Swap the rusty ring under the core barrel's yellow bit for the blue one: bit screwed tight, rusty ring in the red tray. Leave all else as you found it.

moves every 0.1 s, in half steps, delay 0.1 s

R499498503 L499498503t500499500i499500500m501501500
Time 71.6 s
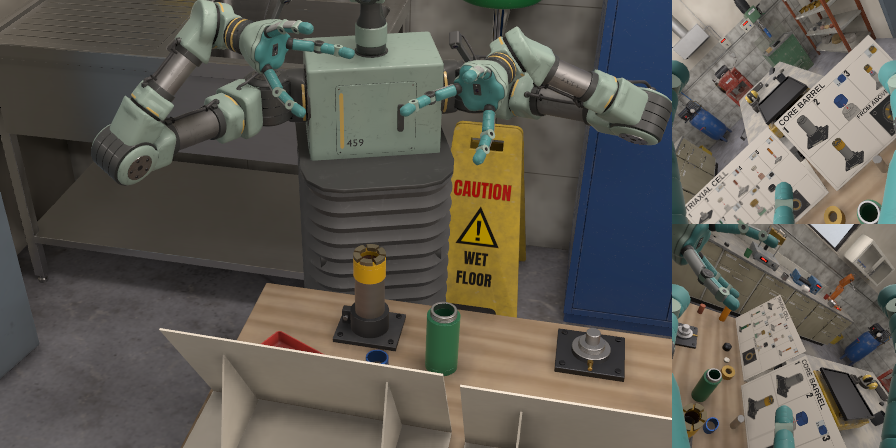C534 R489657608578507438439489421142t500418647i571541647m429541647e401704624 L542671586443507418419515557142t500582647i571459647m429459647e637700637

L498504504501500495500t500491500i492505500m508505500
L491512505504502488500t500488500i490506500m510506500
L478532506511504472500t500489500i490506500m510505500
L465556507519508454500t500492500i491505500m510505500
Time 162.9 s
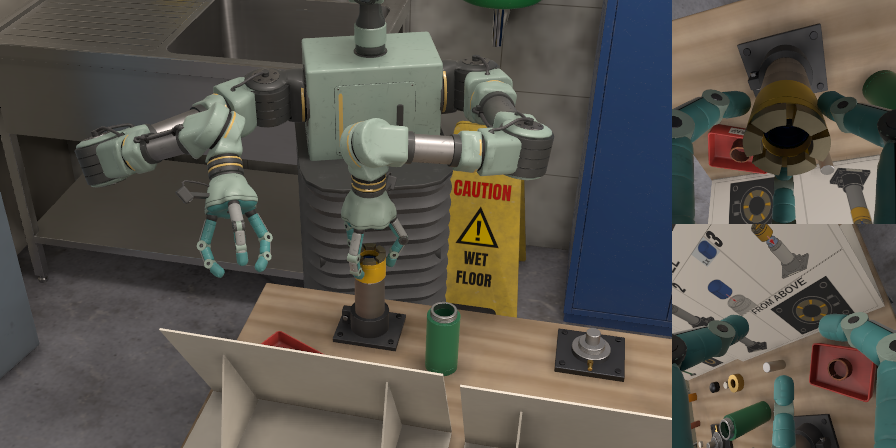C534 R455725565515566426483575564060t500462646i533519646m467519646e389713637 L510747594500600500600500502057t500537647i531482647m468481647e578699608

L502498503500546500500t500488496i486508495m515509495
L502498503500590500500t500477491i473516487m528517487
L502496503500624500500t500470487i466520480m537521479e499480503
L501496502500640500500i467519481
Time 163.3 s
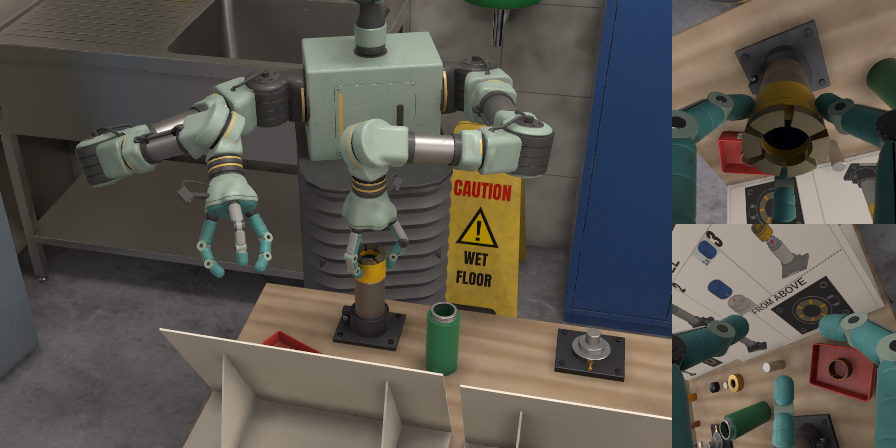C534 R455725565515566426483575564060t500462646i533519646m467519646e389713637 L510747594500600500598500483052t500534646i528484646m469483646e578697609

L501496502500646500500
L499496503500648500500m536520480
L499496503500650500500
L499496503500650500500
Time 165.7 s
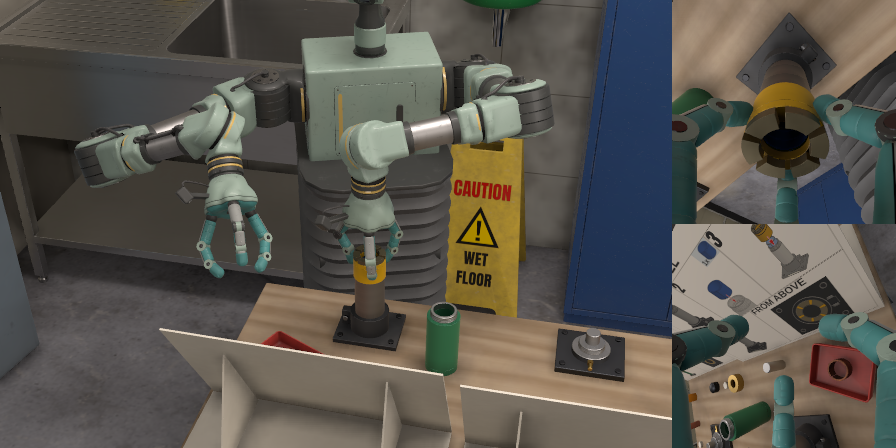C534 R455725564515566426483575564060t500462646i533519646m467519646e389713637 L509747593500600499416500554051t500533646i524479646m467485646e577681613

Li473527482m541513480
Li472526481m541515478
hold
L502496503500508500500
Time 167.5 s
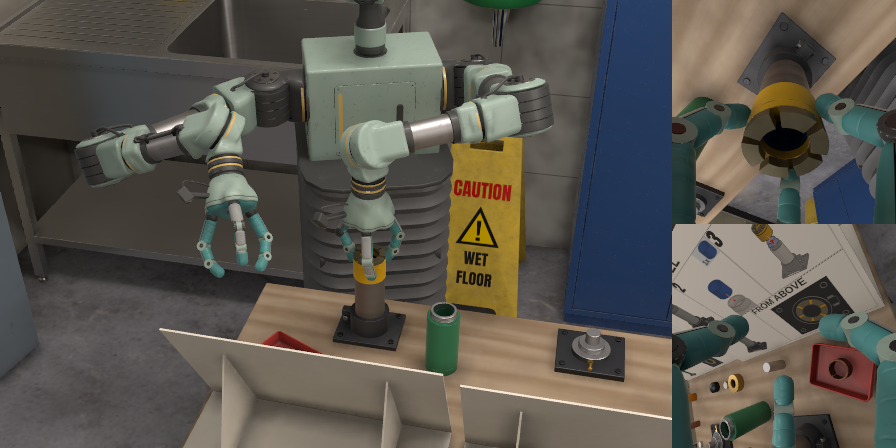C534 R455725565515566426483575564060t500462646i533519646m467519646e389713637 L509747593500600500422500563055t500535646i524476646m465487646e577681613

L505498504t500503500i503500500m497497500
L504498507500500500500t500512500i515496500m492492500
Lt500519500i523494500m486487500
L503496505t500517500i520495500
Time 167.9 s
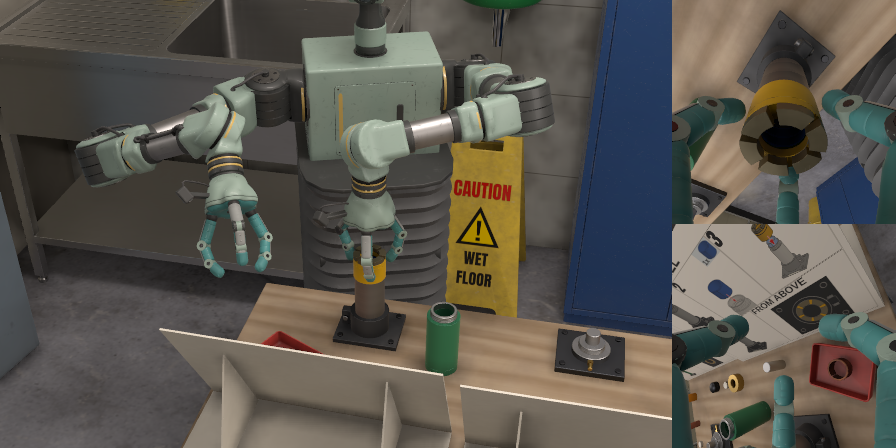C534 R455725565515566426483575564060t500462646i533519646m467519646e389713637 L510747594500600500423500564072t500544646i534474646m459481646e577681613

L502486503m493493500
L502472503i505499500
L504448502i502500500m499498500
L508424502498500501500
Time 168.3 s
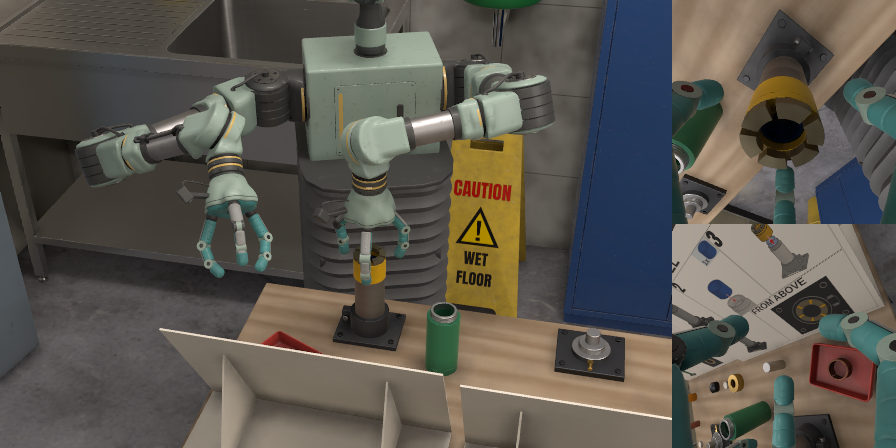C534 R455725565515566426483575564060t500462646i533519646m467519646e389713637 L510745594500600500423500564099t500557646i549470646m450472647e578680613

L527404502493500504500
L549396503487500506500
L572392503474500511500
L587392501463500516500
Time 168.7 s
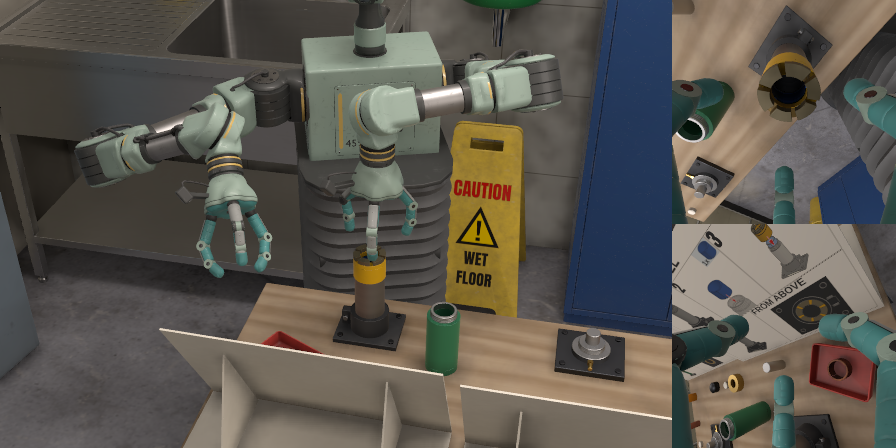C534 R455725565515566426483575564060t500462646i533519646m467519646e389713637 L514731594498600495423501564099t500557646i550471646m450471646e581672617

L595392503454500521500
L600396503450500521500
L603398503448500522500
L603400503448500522500
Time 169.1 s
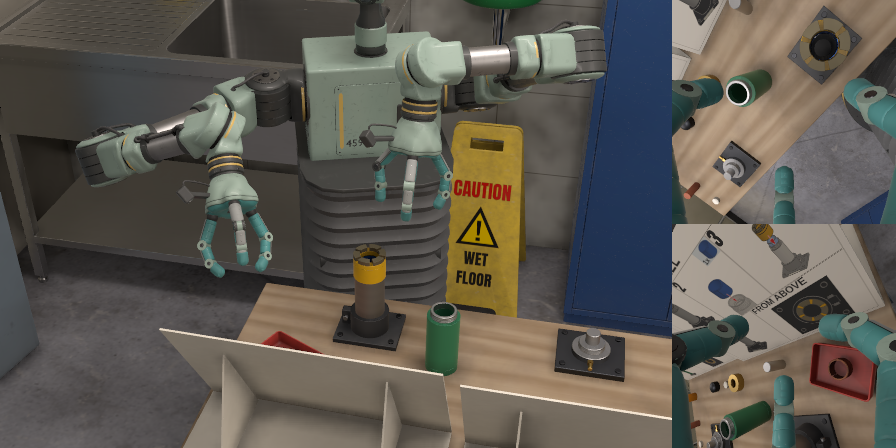C534 R455725565515566426483575564060t500462646i533519646m467519646e389713637 L529714593487595471422509563099t500557646i550471646m450471646e601664627

L602402502448500522500
L600406503450500521500
L588416503453500519500
L575430504461500517500
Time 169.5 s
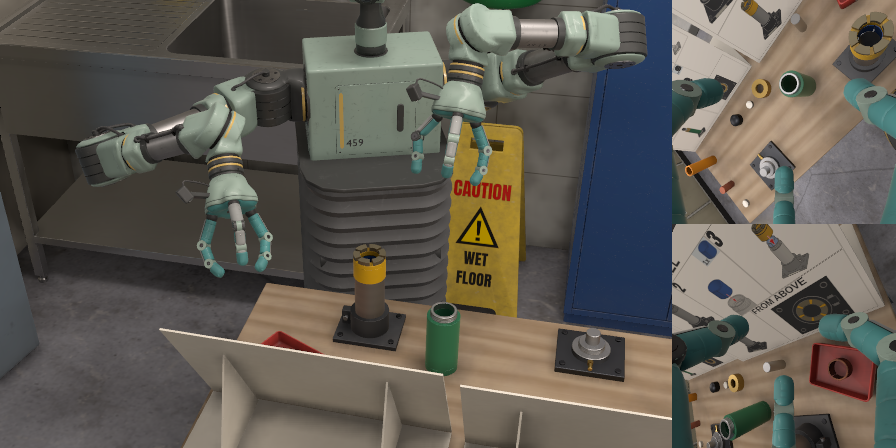C534 R455725565515566426483575564060t500462646i533519646m467519646e389713637 L544698592476581446421516559099t500557646i550471646m450471646e622663640

L553448503472500512500
L536466502482500509500
L519480500
hold
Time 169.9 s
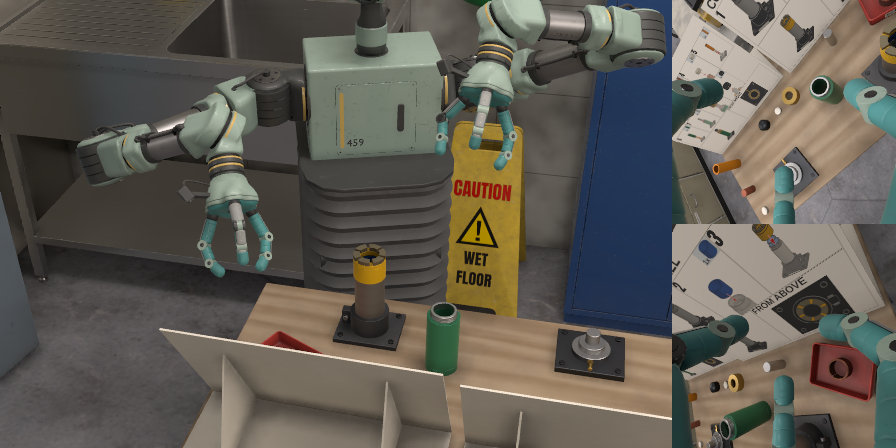C534 R455725565514566426483575564060t500462646i533519646m467519646e389713637 L553690591471570434420520556099t500557646i550471646m450471646e634667650

L504494502
hold
hold
hold
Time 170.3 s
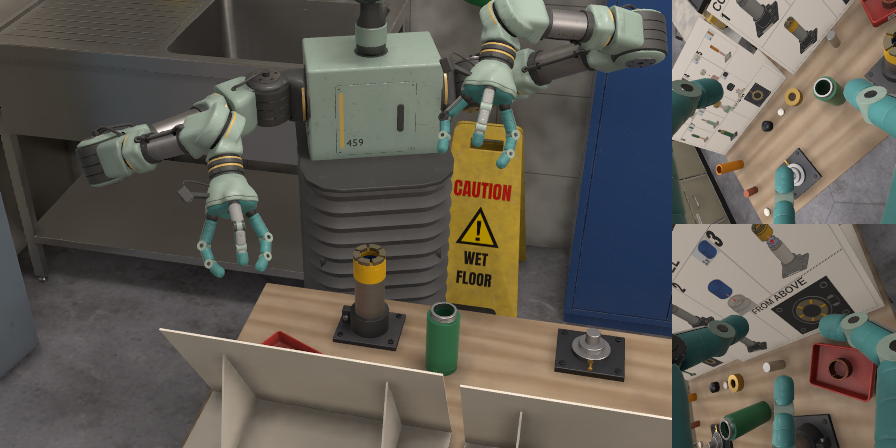C534 R455725565514566426483575564060t500462646i533519646m467519646e389713637 L553689591471569434420520556099t500557646i550471646m450471646e635667651

hold
hold
hold
hold
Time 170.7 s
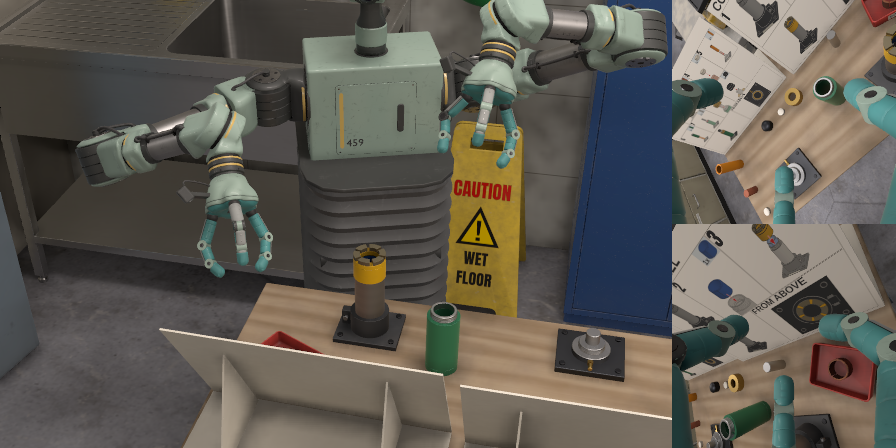C534 R455725565514566426483575564060t500462646i533519646m467519646e389713637 L553689591471569434420520556099t500557646i550471646m450471646e635667651

done
